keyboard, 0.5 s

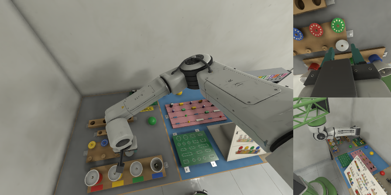R -89 568 131, 0 100 0, 99 0 16, 55. Base. Camera 616, 0 77 64, 100 0 0

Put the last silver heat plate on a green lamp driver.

> f18
